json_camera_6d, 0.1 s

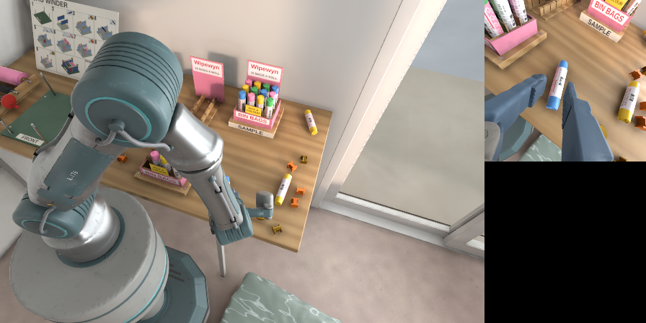R -35 100 880, -6 -15 99, 100 -2 5, 34. Base. Camera 827, 2 -59 -80
{"arm": {"position": [-0.035, 0.100, 0.880], "rotation": [-0.011, -0.989, -0.151, 0.998, -0.020, 0.054], "gripper": 0.034}, "base": [0.000, 0.000, 0.000]}

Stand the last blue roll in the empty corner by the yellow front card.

{"arm": {"position": [-0.034, 0.105, 0.887], "rotation": [-0.012, -0.988, -0.151, 0.998, -0.020, 0.054], "gripper": 0.034}, "base": [0.000, 0.000, 0.000]}
